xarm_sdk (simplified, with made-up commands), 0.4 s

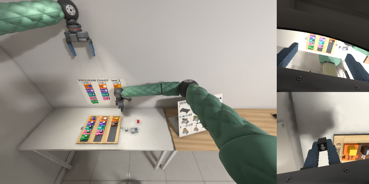R 733 163 69, 1 1 -100, -98 -20 -1, 19. L 756 351 575, 0 0 -100, 0 -100 0, 110. Camera 152 5 760, 77 0 -63, 0 -100 0
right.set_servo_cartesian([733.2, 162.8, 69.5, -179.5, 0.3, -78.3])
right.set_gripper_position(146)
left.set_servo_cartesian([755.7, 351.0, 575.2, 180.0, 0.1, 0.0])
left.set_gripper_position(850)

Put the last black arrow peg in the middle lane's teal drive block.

right.set_servo_cartesian([667.5, 222.6, 81.7, -177.4, 2.6, -46.1])
right.set_gripper_position(0)
left.set_servo_cartesian([755.7, 351.7, 575.0, 180.0, 0.1, 0.0])
